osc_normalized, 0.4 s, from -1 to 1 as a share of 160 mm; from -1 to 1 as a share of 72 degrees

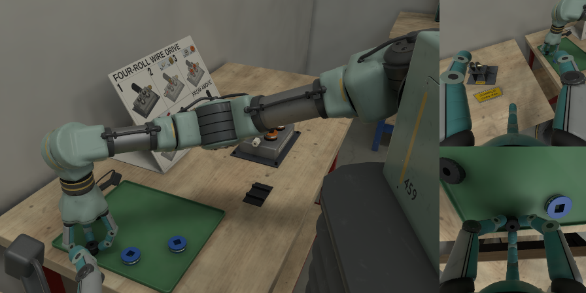R 612 -236 29, 0 0 -100, -51 86 0, 25, tips 0 -21 146, 17 10 146, -18 10 146. L 503 147 304, 69 -55 -47, -42 -84 35, 142, tips 0 82 147, 71 -41 147, -71 -41 147. Base. Camera 319 345 624, 4 -86 -51, -100 -5 0

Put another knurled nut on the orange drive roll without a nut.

[0.000, 0.000, 0.000, 0.000, 0.000, 0.000, 0.92, 0.000, 0.120, -0.059, -0.143, -0.080, -0.087, 0.141, -0.084, -0.088, 0.000, 0.000, 0.000, 0.000, 0.000, 0.000, -1.00, 0.000, 0.000, 0.000, 0.000, 0.000, 0.000, 0.000, 0.000, 0.000, 0.000, 0.000, 0.000]
